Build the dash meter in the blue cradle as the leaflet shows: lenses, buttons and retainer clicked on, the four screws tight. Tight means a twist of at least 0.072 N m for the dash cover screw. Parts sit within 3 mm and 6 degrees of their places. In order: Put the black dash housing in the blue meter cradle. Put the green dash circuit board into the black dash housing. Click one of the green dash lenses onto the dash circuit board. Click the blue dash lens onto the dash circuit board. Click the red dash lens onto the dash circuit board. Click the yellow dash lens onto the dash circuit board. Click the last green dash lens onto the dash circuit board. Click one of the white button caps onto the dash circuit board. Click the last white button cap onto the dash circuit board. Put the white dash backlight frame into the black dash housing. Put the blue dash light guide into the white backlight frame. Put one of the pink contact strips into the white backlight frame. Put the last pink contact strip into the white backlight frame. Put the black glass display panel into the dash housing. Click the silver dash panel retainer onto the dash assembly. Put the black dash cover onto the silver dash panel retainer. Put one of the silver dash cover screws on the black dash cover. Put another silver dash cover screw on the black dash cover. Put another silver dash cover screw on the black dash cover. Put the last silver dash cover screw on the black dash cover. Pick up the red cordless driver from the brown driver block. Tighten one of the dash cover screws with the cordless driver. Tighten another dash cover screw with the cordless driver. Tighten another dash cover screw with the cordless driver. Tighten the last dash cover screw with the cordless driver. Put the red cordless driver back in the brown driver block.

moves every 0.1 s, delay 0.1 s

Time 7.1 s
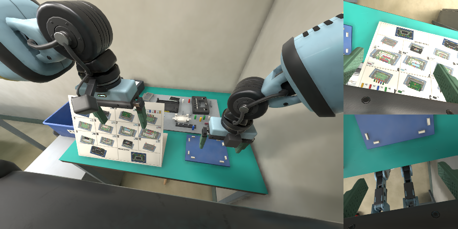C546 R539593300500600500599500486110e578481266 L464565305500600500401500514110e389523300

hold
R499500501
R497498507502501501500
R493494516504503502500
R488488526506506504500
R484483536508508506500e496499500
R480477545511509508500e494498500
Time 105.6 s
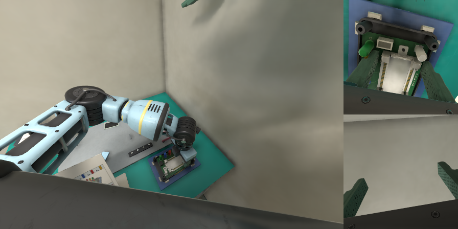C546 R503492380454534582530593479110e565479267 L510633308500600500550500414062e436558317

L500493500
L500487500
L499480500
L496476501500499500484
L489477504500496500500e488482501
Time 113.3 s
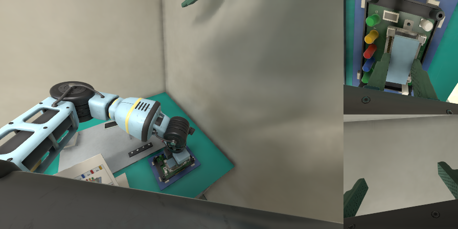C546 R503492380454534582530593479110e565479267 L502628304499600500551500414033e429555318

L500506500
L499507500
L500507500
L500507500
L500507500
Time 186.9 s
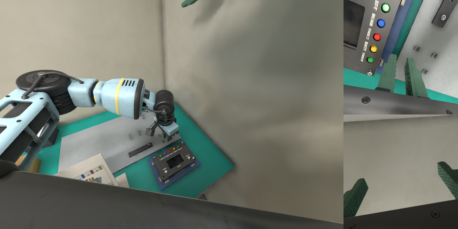C546 R503492380454534582530593479110e565479267 L487620327500600500434500575015e413545315

L451502501500489501500e456497484
L462508501500491500500e468502487
L475513501500494500500
L487516501
L495514501
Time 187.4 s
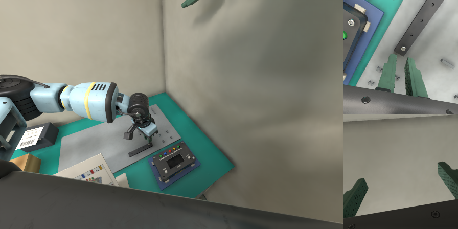C546 R503492380454534582530593479110e565479267 L469624327500600500424500565015e398546309

L500508500
hold
L500500500
hold
L500501500
L500506500499499500500
L500512500
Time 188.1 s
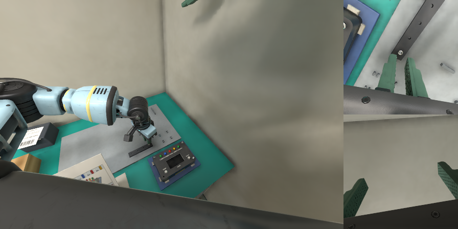C546 R503491380454534582530593479110e565479267 L469627327500600500424500565015e398548309

L500517500
L500519500500500501500
L500515500
L500510500
L500504500
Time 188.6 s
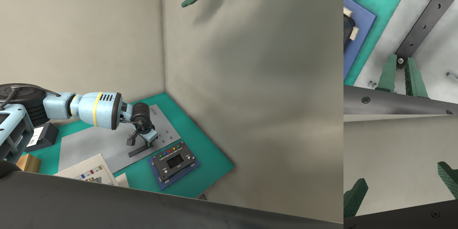C546 R503492380454534582530593479110e565479267 L469635327499600499424500565015e400552310

hold
L500500500
L500500500500500500485
hold
hold
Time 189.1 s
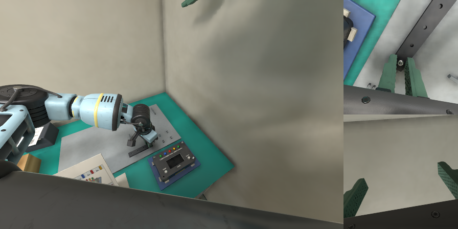C546 R503491380454534582530593479110e565479267 L469636327499600499424500565008e400552310

hold
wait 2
L500494500
L500487500
L500481500
L500477500
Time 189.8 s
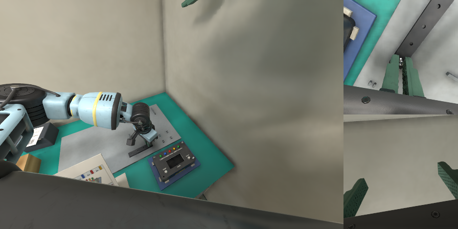C546 R503491380454534582530593479110e565479267 L469632327499600499424500565008e399550310

L500475499
L502476497
L505479490
L510482483e503488501
L517489470e509491504
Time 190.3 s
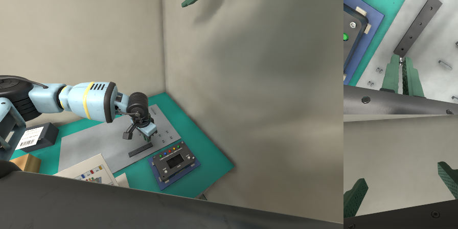C546 R503492380454534582530593479110e565479267 L470620324499600499424500565008e398544309

L523495459e516496507
L526500453e522501510
L527500452500500499500e527502511
L526501453
L524501456
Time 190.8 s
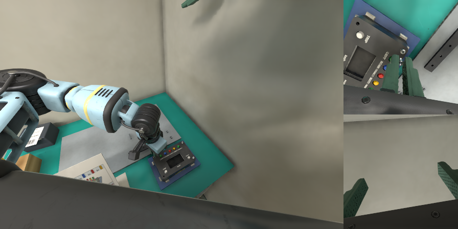C546 R503492380454534582530593478110e565479267 L483618302499600500424500565008e411544315

L519505465
L513510477
L506513488
L502512495
L500508499
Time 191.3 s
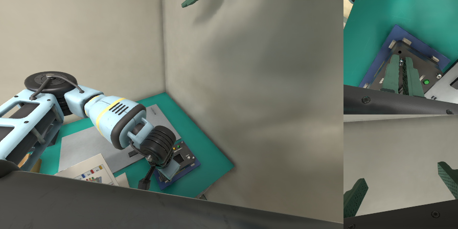C546 R503492380454534582530593479110e565479267 L490622288500600499424500565008e422549317

hold
hold
hold
L500502500
L500505499499500499500
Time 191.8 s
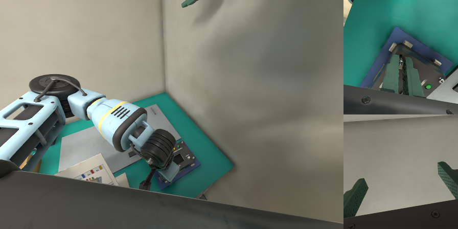C546 R503492380454534582530593479110e565479267 L490624288500600499424500565008e422549317

L500506499
L499506500
L500505500
L500505500
L500504500
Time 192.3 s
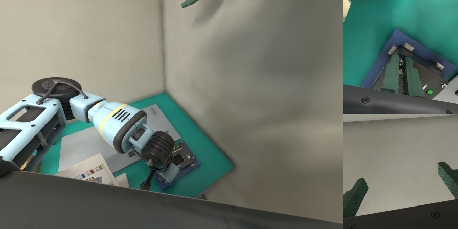C546 R503492380454534582530593479110e565479267 L490627288501600499424501565008e421552317

L500503500
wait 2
L500501500
hold
L500501500500500500510
L500501500500500500507
hold
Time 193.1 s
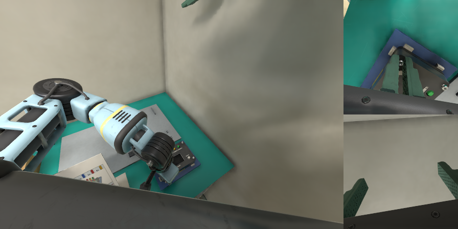C546 R503492380454534582530593479110e565479267 L490627288500600499424501565017e421552317

hold
L500499500
L500494500
L499488501
L497481503500499500500
L494475505500496500540
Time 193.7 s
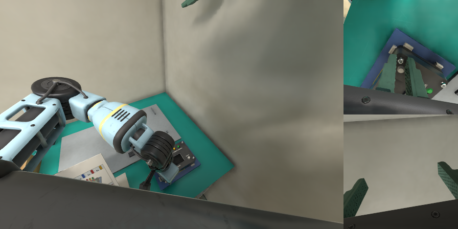C546 R503492380454534582530593479110e565479267 L490624288501600499424501565015e420549317

L487469510500489500540e480476495
L479465517500482501540
L475462521500478501530
L472462522500477500500
L470461524500476500500
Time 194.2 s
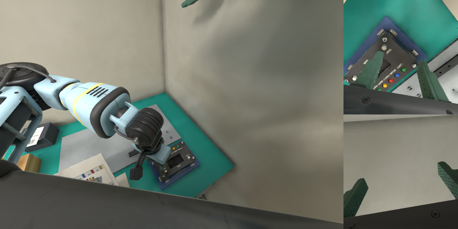C546 R503492380454534582530593479110e565479267 L480606296500600499409501540062e403537311

L469461523500476500500
L467463521500475501500e464481476
L464465519500474501500
L459469517500473501500
L455472514500473500500
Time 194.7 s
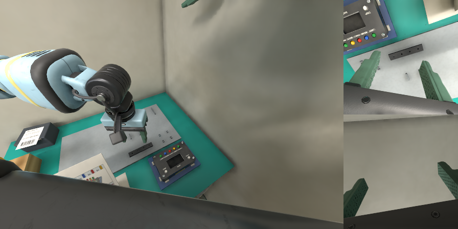C546 R503492380454534582530593479110e565479267 L462586308500600500400500494062e383529297

L451477510500473500500
L449482506500474501500
L448486502500474501500e467507460
L447490500500475501500e469511458
L446494497500476501500e473516458
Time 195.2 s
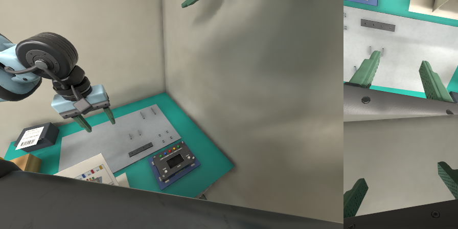C546 R503492380454534582530593479110e565479267 L435575311501600500415501447062e364533276

L445495496500476501500e477518458
L445497495500476500500
L446496495500476500500
L446496495499476501500
L445496495499476501500
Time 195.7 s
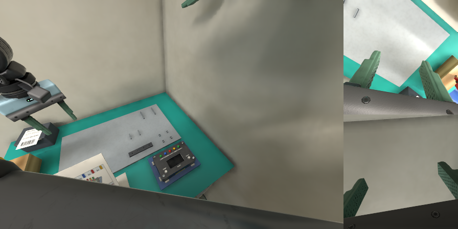C546 R503492380454534582530593479110e565479267 L406572309501600500448501415062e354543254

L445498493500476501500
L446499489500475501500
L449501482500474501500
L452503477500474501500e499510461
L456506471500475501500e501503457
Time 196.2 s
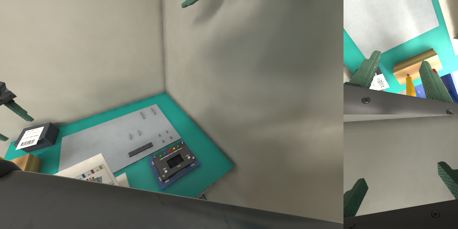C546 R503492380454534582530593479110e565479267 L377572302501600500493500400062e352551235

L458508466499475501500e503496450
L461509462499476500500e507490448
L465509461500477500500e511484448
L470508465500479501500e513481454
L476506472500484501500e513480465
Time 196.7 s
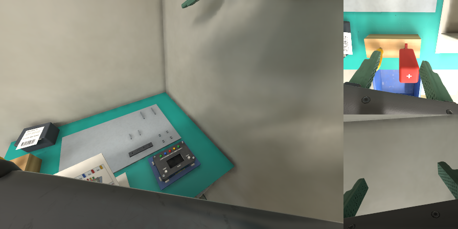C546 R503492380454534582530593478110e565479267 L356576283501600500538499407062e357545208

L485507482499490501500e509484478
L492506491500494500500e506490487
L497504497
hold
hold
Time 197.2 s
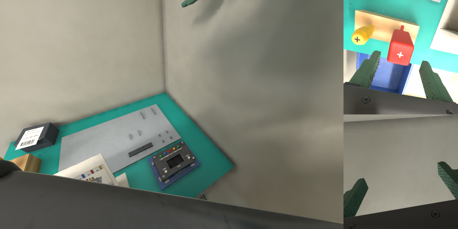C546 R503492380454534582530593478110e565479267 L350579276500600499550499414062e359540201

hold
L500504500
L501510501500501501500e501493499
L501518501e502489497
L500524500e502494498
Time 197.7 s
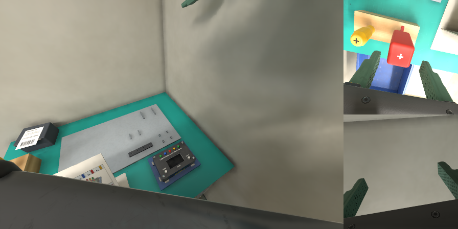C546 R503492380454534582530593479110e565479267 L350582276499600499550500413062e360537201

L500528500
L500530501
L500528500
L500524500
L500517500
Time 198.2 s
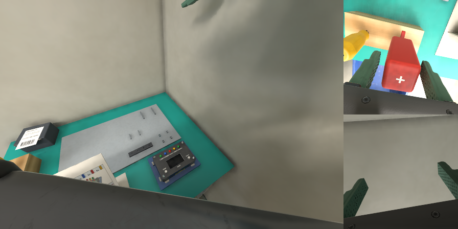C546 R503492380454534582530593479110e565479267 L350597276500600499550500413062e360538200

L500510500
L500505500
hold
hold
L500500500500500500460
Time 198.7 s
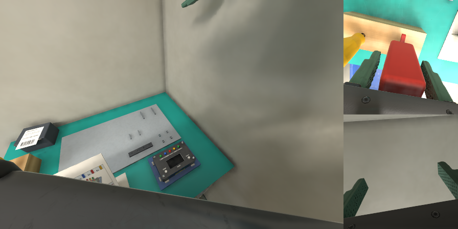C546 R503492380454534582530593479110e565479267 L350601276500600499550500413062e360538200

L500500500500500500460
L500500500500500500460
L500500500500500500460
L500500500499500500490
L500500500499500500490
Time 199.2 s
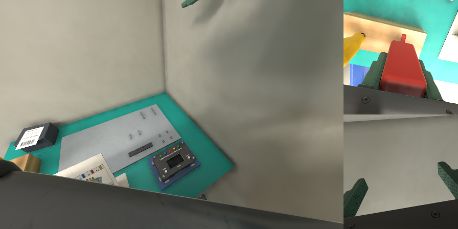C546 R503492380454534582530593479110e565479267 L350601276499600499550500413042e360538201

L500500499500500500490
hold
hold
hold
hold
L500494500e499503501
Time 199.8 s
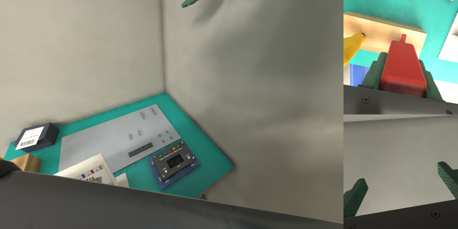C546 R503492380454534582530593479110e565479267 L350601276499600500549500413042e360538200

L500487500
L501479500
L501473500
L500470500
L501470500e500499501
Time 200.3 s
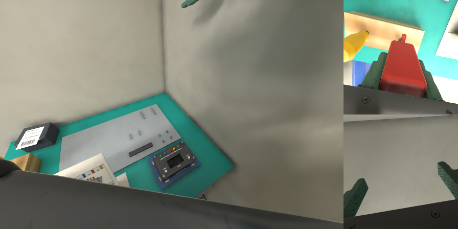C546 R503492380454534582530593479110e565479267 L350592276499600499550500413042e360537200

L505473502
L511478505
L525487511
L538496518
L546500521e491502524
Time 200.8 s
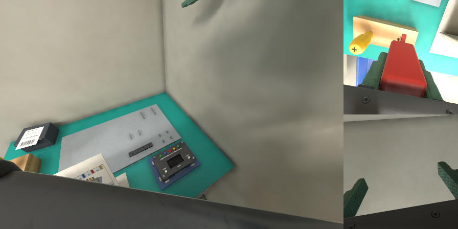C546 R503492380454534582530593479110e565479267 L358581279499600499550500413042e359536205

L549500522500500499500e490504529
L549500523e489504535
L549500522e490505540
L550499521
L551500520
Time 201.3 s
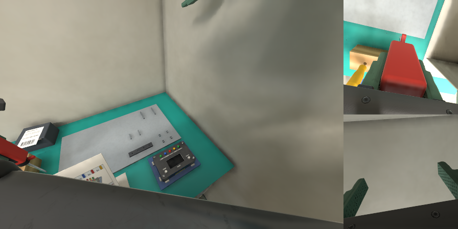C546 R503492380454534582530593479110e565480267 L384581291499600499550499413042e353538225

L551499519
L551500517
L552500516
L553500514
L553500512e518514563
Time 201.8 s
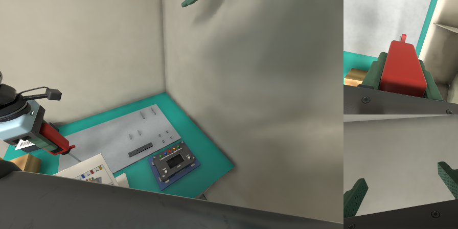C546 R503491380454534582530593479110e565479267 L412581300499600499549500413042e355545257

L553500510
L553499508
L554500506
L554499505e537498551
L554499504500500499500e539488545
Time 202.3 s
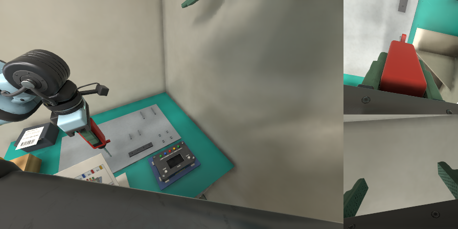C546 R503492380454534582530593478110e565479267 L441582305499600499549500413042e373550289

L554499503e541485540
L553500502e544485537
L552499502e545483532
L548500502e543489526
L538502502e535495518
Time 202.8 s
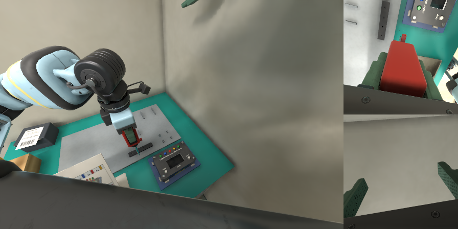C546 R503492380454534582530593478110e565479267 L469582307499600499549500413042e397542308

L525506501
L513508501
L505508501
L501506500
hold
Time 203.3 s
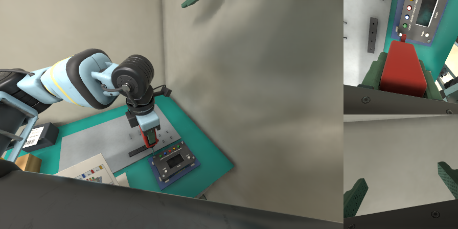C546 R503492380454534582530593479110e565479267 L479586308500600499550500413042e404544312

hold
hold
L500501500
L500504500500500501500
L500505500
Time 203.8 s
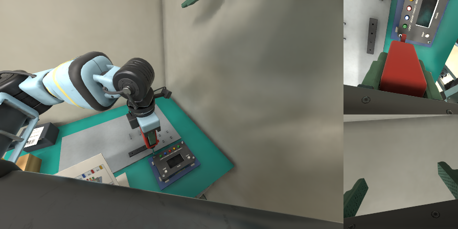C546 R503492380454534582530593479110e565479267 L479588307499600499549500413042e404545312

L500505500
L500505500
L500505500
L500505500
L500506500
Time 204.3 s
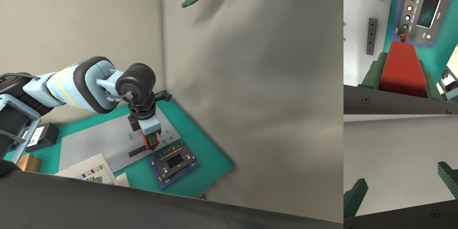C546 R503492380454534582530593479110e565479267 L479590308499600500550500413042e404546312

hold
L499507500
hold
L499507500
hold
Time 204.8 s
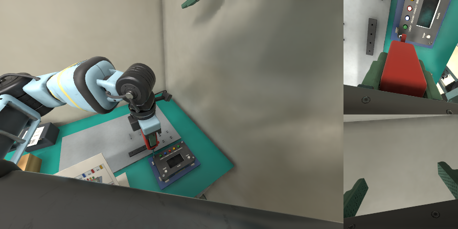C546 R503492380454534582530593479110e565480268 L479590308499600500550500413042e404546312

hold
L500508500
hold
hold
hold
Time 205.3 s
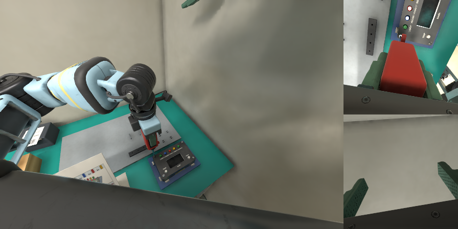C546 R503492380454534582530593479110e565480268 L479590308499600500550500413042e404546312

L499508500
L499508500
hold
hold
L500508500
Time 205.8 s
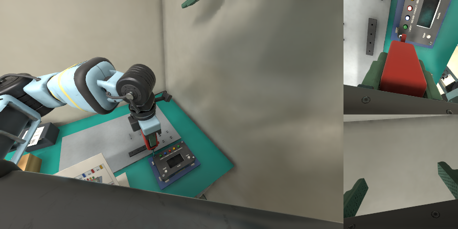C546 R503492380454534582530593479110e565480267 L479590308499600500550500413042e404546312

L500509500
hold
hold
hold
hold
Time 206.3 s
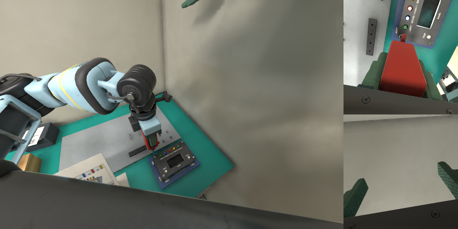C546 R503492380454534582530593479110e565480267 L479590308499600500550500413042e404546312

hold
hold
hold
hold
hold
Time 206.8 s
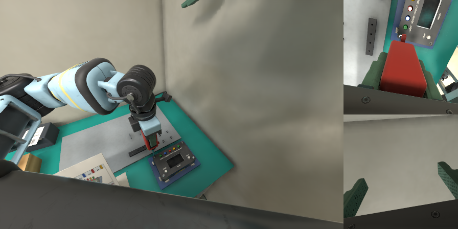C546 R503492380454534582530593479110e565480268 L479591308499600500551500414042e404546312

hold
hold
hold
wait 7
L499506500500500500500
L499505500500498500500
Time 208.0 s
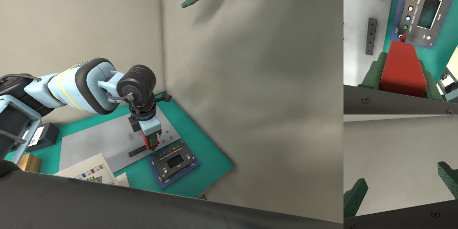C546 R503492380454534582530593479110e565479267 L479591308499600500551500414042e404546312

L500504500500496500500
L500503500500495500500
L500500500
L500497500
L500492500
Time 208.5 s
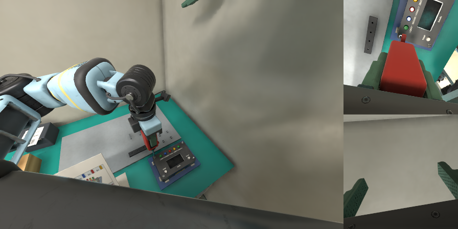C546 R503492380454534582530593479110e565479267 L479590307499600500556500417042e404546312

L501488500
L506487499
L513488500
L527492500500501500500
L539497499500502500500
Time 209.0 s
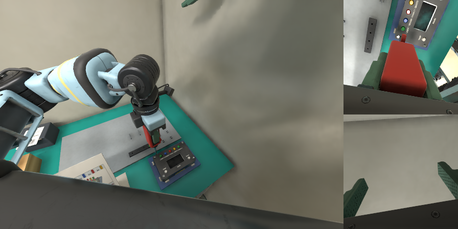C546 R503492380454534582530593479110e565479267 L486584308499600500555500417042e411543314

L546500498500503500500
L548500499
L549499499500502500500
L548499499500503500500
L544500499
